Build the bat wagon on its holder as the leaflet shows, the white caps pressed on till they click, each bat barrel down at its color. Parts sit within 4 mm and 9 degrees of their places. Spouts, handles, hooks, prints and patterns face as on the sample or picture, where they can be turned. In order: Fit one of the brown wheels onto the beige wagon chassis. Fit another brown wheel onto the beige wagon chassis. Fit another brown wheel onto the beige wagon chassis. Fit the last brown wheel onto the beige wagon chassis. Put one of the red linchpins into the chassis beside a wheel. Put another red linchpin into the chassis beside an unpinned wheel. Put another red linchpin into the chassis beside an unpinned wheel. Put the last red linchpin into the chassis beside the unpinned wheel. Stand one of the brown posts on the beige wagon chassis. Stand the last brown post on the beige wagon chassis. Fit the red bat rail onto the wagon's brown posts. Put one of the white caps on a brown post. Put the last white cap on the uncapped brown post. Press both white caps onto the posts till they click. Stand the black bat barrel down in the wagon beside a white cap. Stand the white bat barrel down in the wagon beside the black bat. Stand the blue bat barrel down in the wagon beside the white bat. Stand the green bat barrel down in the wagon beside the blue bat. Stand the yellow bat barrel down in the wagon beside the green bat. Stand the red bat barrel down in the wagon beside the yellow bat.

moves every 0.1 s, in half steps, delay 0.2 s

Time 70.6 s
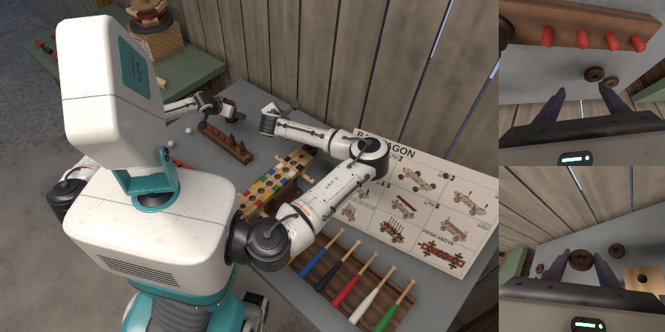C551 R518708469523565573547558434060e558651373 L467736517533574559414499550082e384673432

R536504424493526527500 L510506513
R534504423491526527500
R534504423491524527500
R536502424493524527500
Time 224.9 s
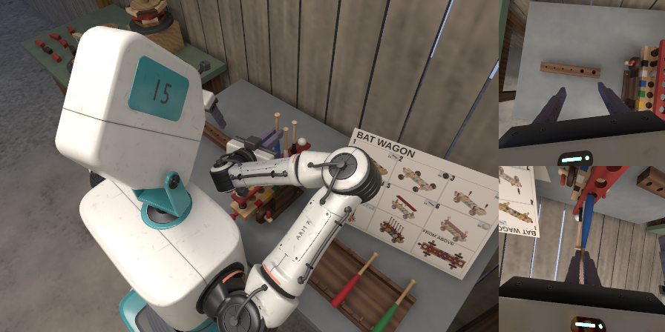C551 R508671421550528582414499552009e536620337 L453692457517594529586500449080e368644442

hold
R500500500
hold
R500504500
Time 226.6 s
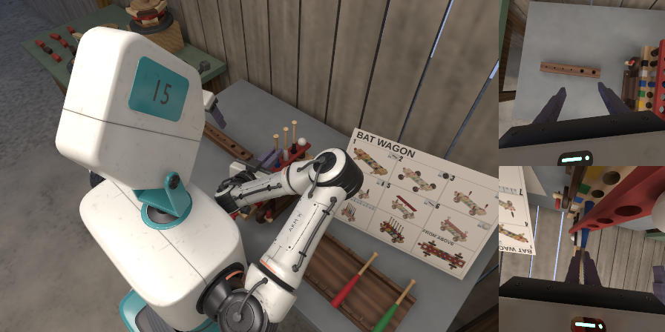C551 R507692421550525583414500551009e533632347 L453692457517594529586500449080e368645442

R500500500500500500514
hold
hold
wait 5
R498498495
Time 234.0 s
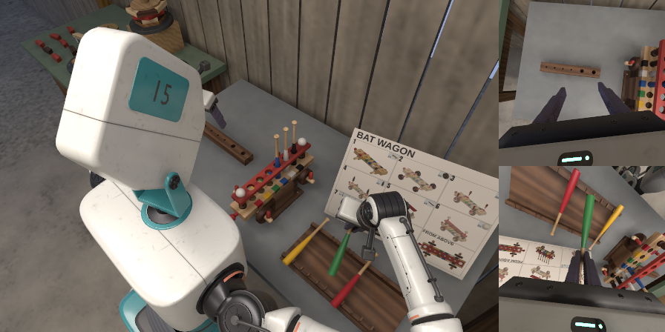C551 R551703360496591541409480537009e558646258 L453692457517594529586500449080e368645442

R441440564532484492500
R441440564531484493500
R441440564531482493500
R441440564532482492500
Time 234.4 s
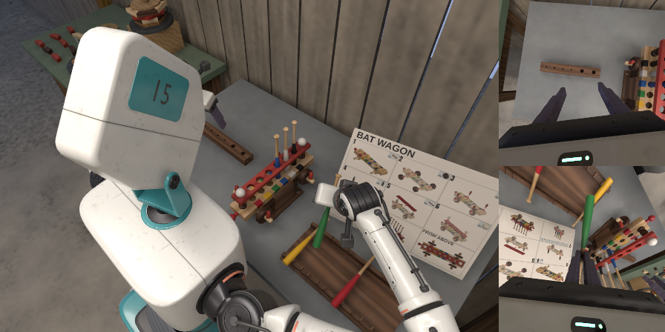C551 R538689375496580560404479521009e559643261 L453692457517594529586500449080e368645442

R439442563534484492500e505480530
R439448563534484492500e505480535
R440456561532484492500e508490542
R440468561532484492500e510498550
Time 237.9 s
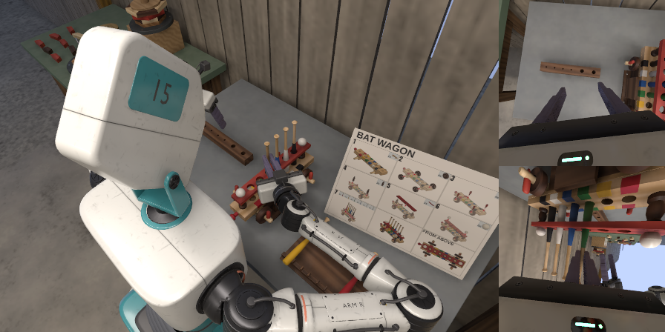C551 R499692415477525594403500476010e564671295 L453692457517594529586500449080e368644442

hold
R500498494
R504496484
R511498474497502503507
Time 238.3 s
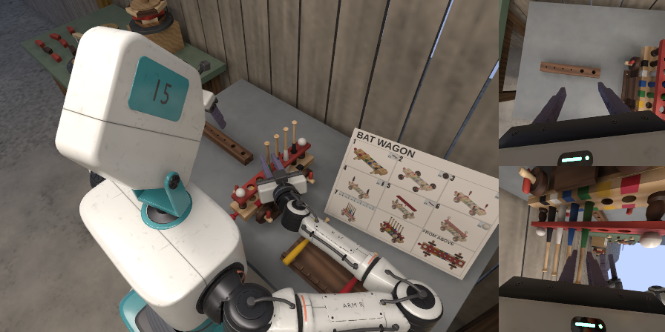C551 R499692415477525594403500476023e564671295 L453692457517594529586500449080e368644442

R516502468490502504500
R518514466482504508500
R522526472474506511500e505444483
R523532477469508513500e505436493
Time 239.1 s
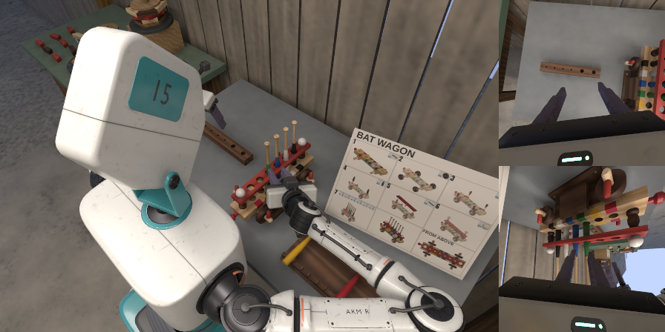C551 R506699404479545586403484484030e566657287 L453692457517594529586500449080e368645442

R522534479466508514500
R523534477466508514500
R523534477466508514500
R521534476466508514500
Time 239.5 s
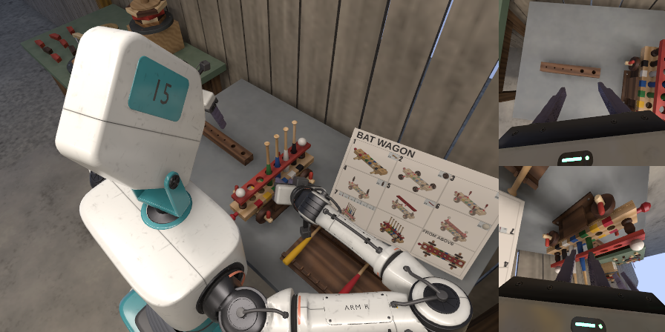C551 R511706400478563574404471496030e565647287 L453692457517594529586500449080e368644442

R521532476466508514500
R521532476466508514500
R519532475466508514500
R519530475466508514500
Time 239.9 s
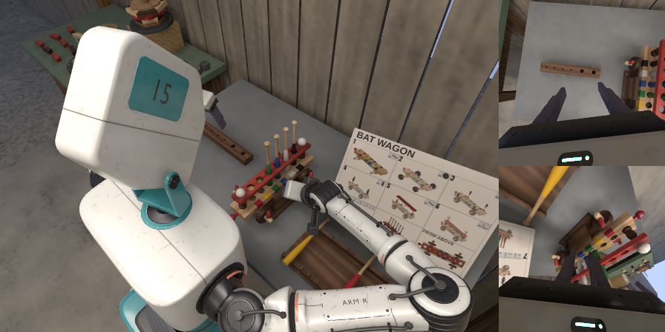C551 R516713394474577558408462510030e564642289 L453692457517594529586500449080e368644442

R521530476466508514500e499502523
R519530475466508514500e499502523
R519528475466508514500
R519528475468508515500
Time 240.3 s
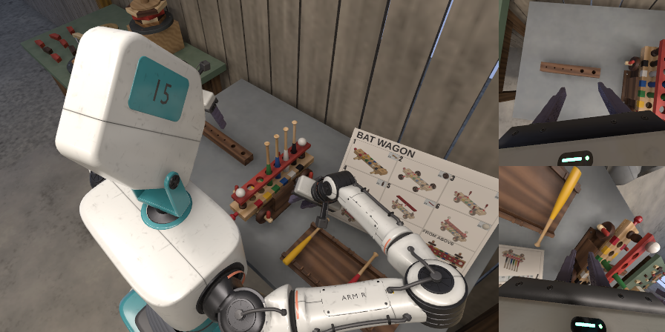C551 R520720389468586539414456526030e564643294 L453692457517594529586500449080e368645442

R521528476468508515500
R521528476466508514500
R521526476467508512500
R519526475467508512500
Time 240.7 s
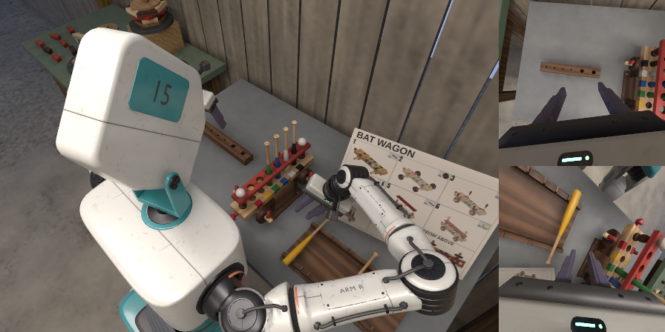C551 R524726384459589519421455542030e564646299 L453692457517594529586500449080e368645442

R519526475466508514500
R519524480469508513500e491516542
R517520481474506511500
R513516484480504507500
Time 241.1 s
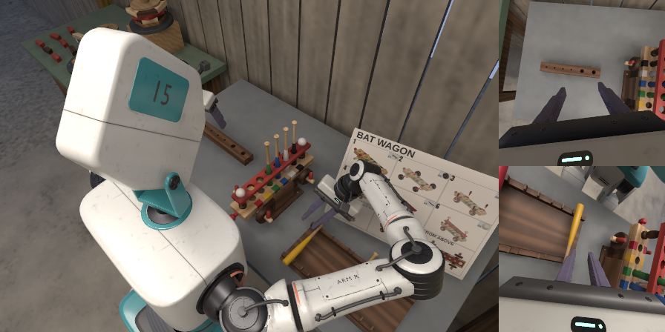C551 R529732378450587499429460558030e563651307 L453692457517594529586500449080e368645442

R508512490487504505500
R504506495492502503500
hold
hold
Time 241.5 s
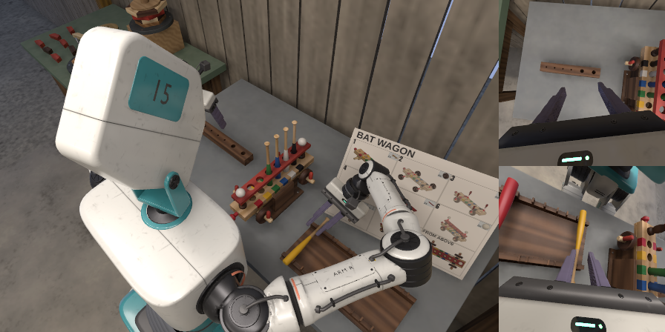C551 R531735375444582487434465566030e562654313 L453692457517594529586500449080e368644442

R500508500
R500516500
R501526498
R501532498
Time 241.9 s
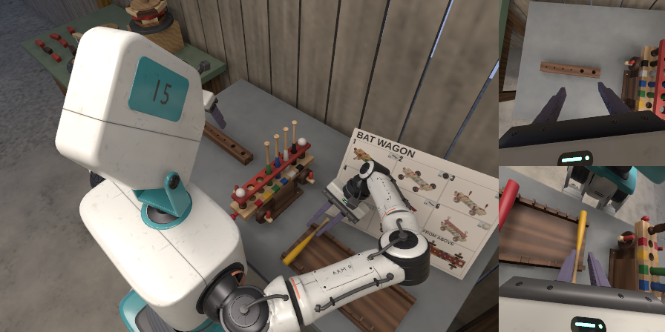C551 R532736375444581486434466567030e562655314 L453692457517594529586500449080e368644442

R500528500
R500518500
R500508500
hold
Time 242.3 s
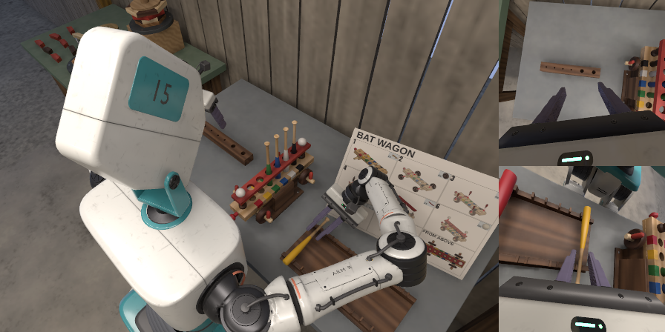C551 R532742375444581486434466567030e562658315 L453692457517594529586500449080e368644442

hold
R500500500501502498470
hold
R500500500500500500500
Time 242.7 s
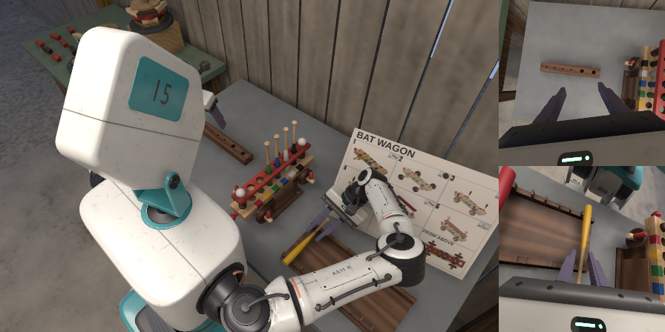C551 R532743375444581486434466567030e561659315 L453692457517594529586500449080e368644442

hold
hold
hold
hold
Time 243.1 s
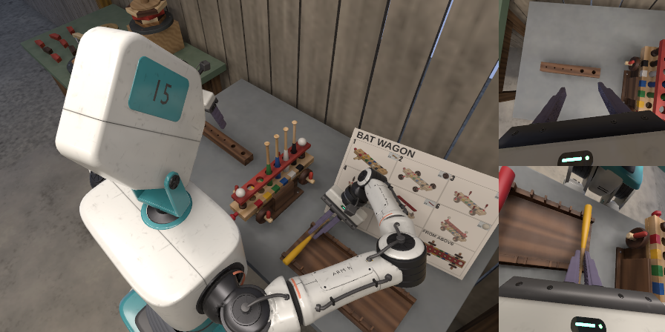C551 R532743375444582487434466567009e562659315 L453692457517594529586500449080e368644442

hold
R500488500
R499474502
R496458505505498498500e502470494
R491446507510494496500
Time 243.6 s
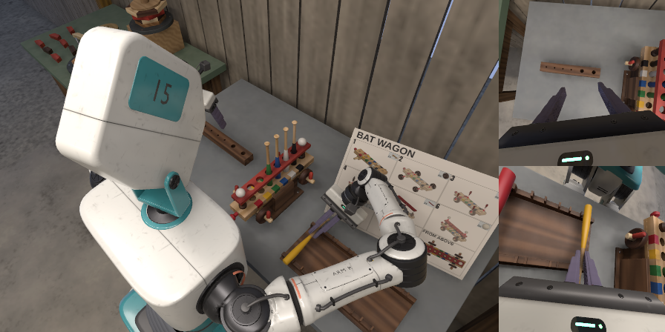C551 R532741375444582487434466567009e562658314 L453692457517594529586500449080e368645442

R484440513519490495500
R477442519527486492500
R475442524532484492500
R472442525532484492500
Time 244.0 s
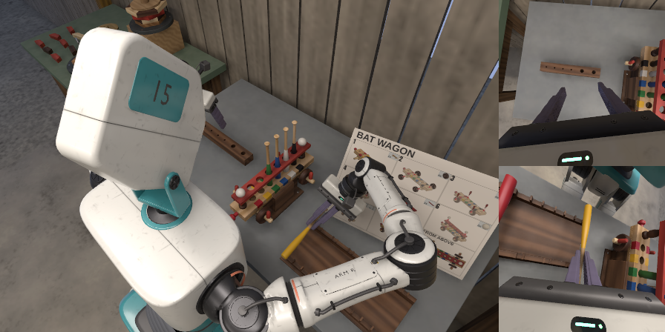C551 R529730377448585493429461559009e563651311 L453692457517594529586500449080e368645442

R473442523532484490500e502466470
R473440523532484490500e500464470
R473440523532484492500
R473442523532484492500
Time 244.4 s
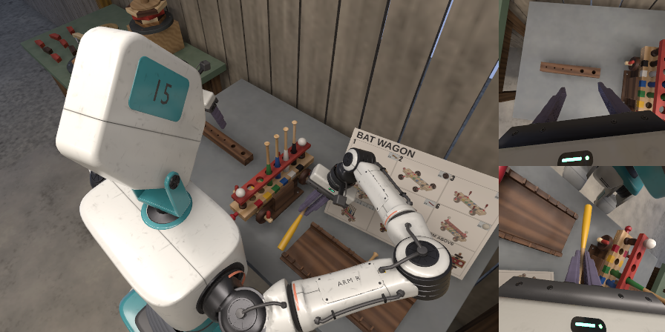C551 R523717382455589509419456539009e563644304 L453692458517594529586500449080e368644442

R473440523532484490500
R472440525532484490500
R470440524532484492500
R472438525532484492500e498480480
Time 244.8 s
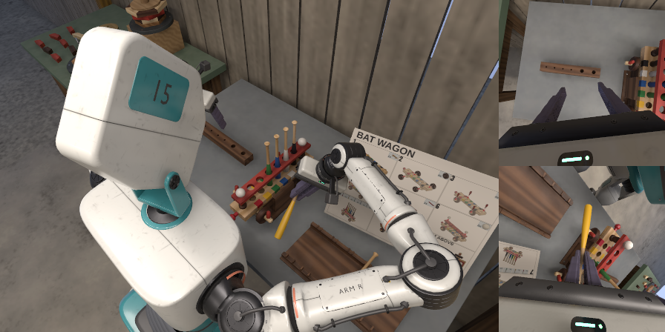C551 R517704387460588526412455518009e563639298 L453692457517594529586500449080e368645442

R473438523532484490500
R471438523532484490500
R470438524534484492500
R470438524534484492500
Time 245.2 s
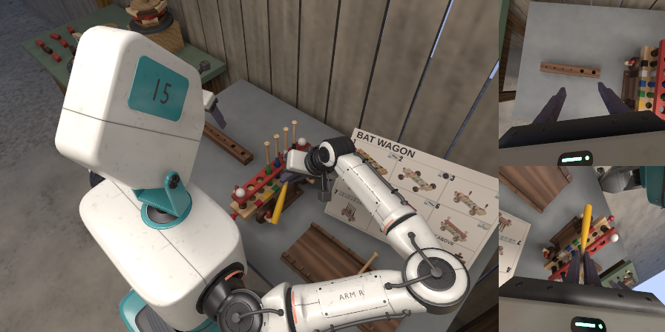C551 R511690393463583542408461496009e562635295 L453692457517594529586500449080e368644442

R470442524532484490500e496486490
R468444524532486490500
R467454523532484490500
R468466524532484490500
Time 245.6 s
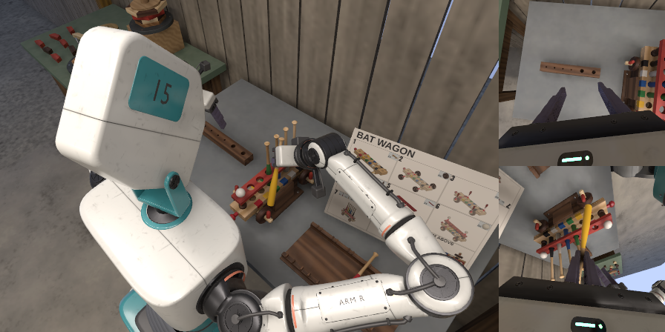C551 R504677398463573557407472477009e562633292 L453692457517594529586500449080e368644442

R468478524534484492500
R466490525532484492500
R469500522530486491500
R471508518525488491500
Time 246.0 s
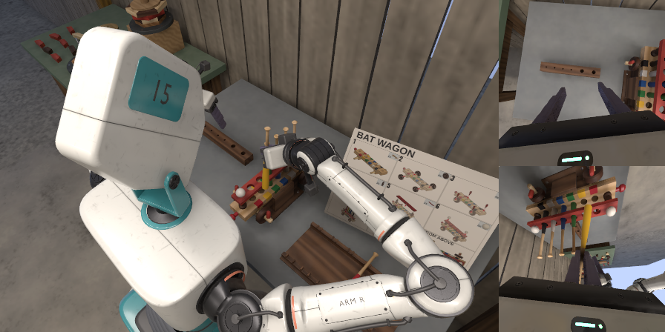C551 R497670403461560569409486460009e562633292 L453692457517594529586500449080e368644442

R478508512518492494500
R486506507510496498500
R494504504504498500500
hold
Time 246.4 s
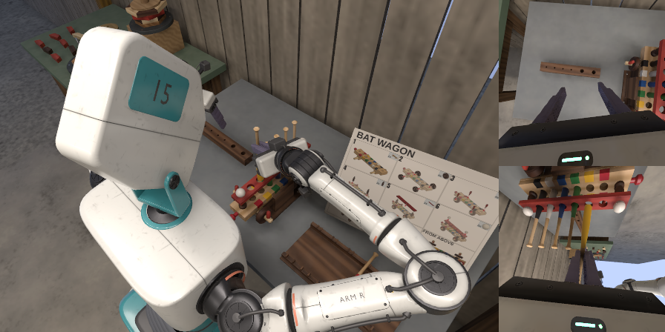C551 R492672407458551575412499452009e562636294 L453692457517594529586500449080e368644442

hold
hold
R501504498e499494497
R501512498502500501500
R501524498
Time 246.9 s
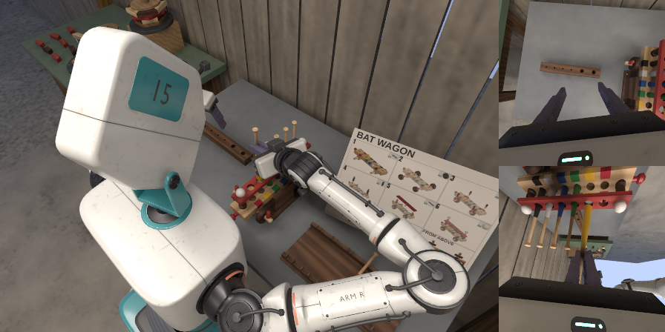C551 R491672407458550576413500451009e563636295 L453692457517594529586500449080e368644442

R500538500
R500548500
R498554499
R500554500
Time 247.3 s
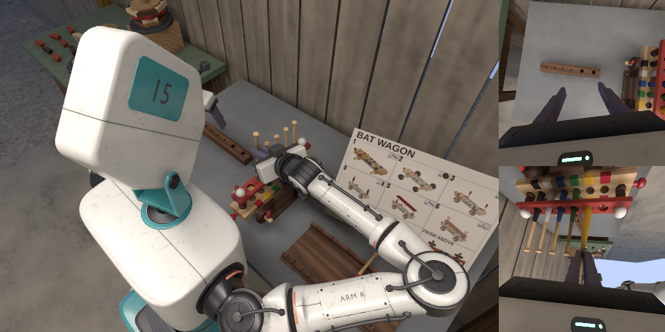C551 R491677407458549576413500451009e563638295 L453692457517594529586500449080e368644442

R500552500
R500542500e505526504
R500530500e503518503
R500516500e502508501
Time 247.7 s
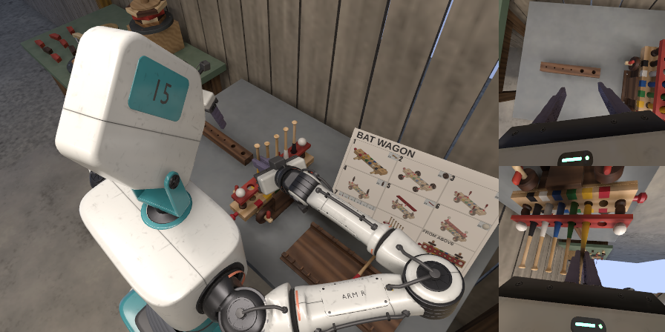C551 R491689407457549576413500451009e565646296 L453692457517594529586500449080e368644442

hold
hold
hold
R500500500501500498513
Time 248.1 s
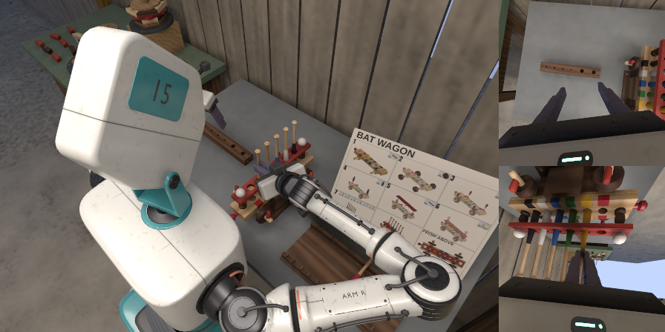C551 R491693407457549576413500451009e565648297 L453692457517594529586500449080e368645442

hold
R498500499500500500500
hold
R501498498
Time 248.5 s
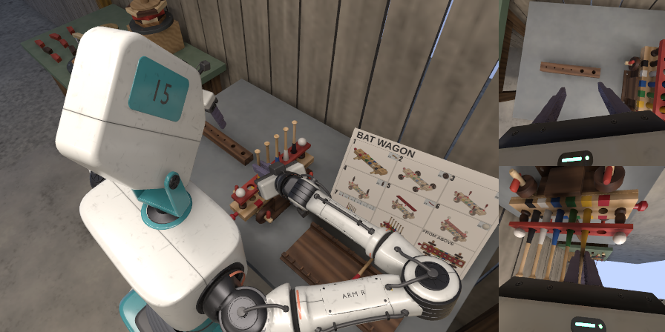C551 R491693407458549576413500451021e565648297 L453692457517594529586500449080e368644442

R506494492
R512490481497502501507
R524494469492504503500
R538502462487508505500
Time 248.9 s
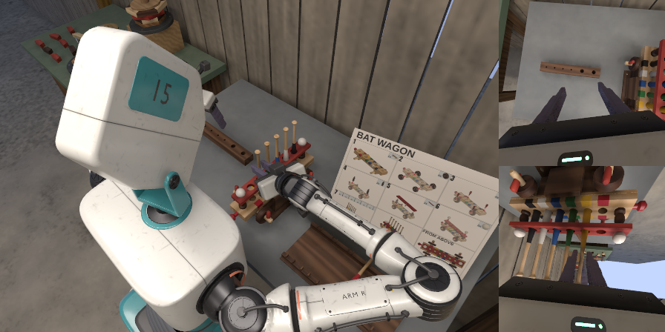C551 R492692406458549576413500451022e565648296 L453692458517594529586500449080e368644442

R546516458480514507500
R550530458475518509500
R555536458471520512500
R555538458469520511500e497498462
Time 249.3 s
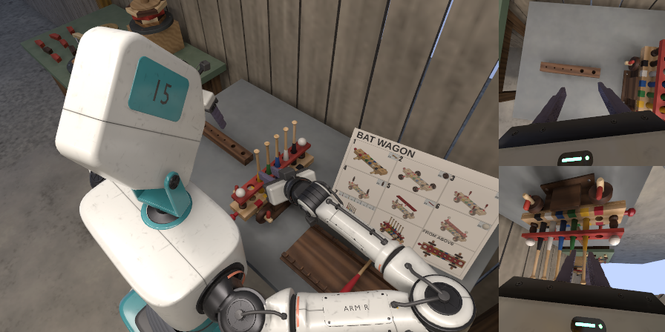C551 R499693399461555574410493458029e565644286 L453692457517594529586500449080e368644442

R555538456469518511500e494500467
R558540455469518511500e494504467
R559540453469520511500e494506467
R559540453470520509500
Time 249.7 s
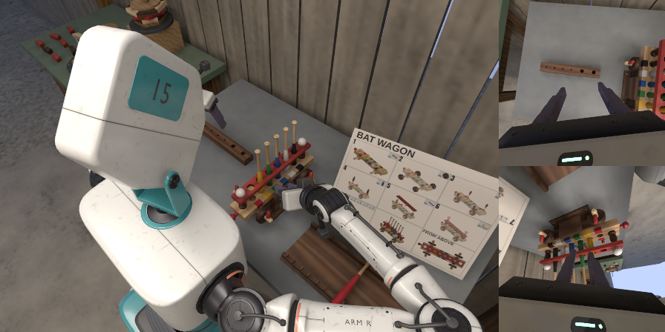C551 R511701389466567566406477475029e564644276 L453692457517594529586500449080e368644442

R559540453470520509500
R559540451469520511500
R559540451469520511500
R559540451470520509500
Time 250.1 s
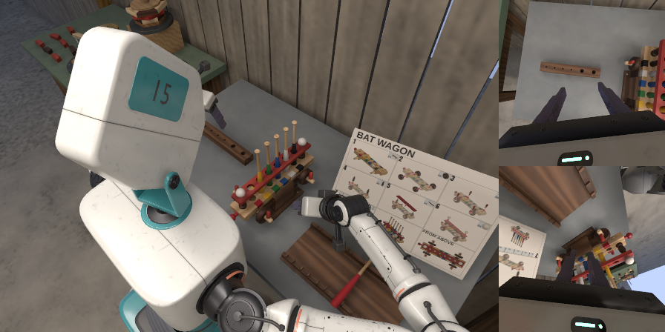C551 R523710379469578555406465495029e562646269 L453692457517594529586500449080e368645442

R558540450470520509500e498502490
R558538450469520511500e499496497
R557536452469520511500
R557536452469520511500
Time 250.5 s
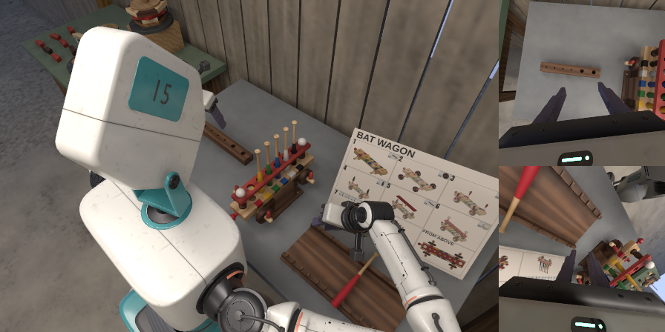C551 R536718367469586541411459518029e562648266 L453692457517594529586500449080e368644442

R555538451470520509500
R554536453470520509500
R552532454469518511500
R549532455469518511500e506496526
